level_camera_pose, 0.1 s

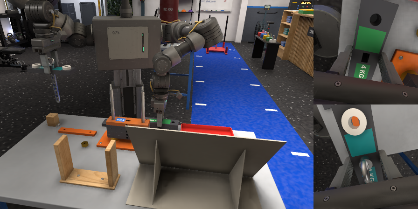R -414 264 857, 0 100 0, -16 0 -99, 50. L 24 542 929, 0 100 0, -16 0 -99, 51. Base. Camera 591, 1 44 90, 100 -1 0
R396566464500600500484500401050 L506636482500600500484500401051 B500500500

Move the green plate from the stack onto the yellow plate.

R397565465500600500484500401040 L506635482500600499484500401062
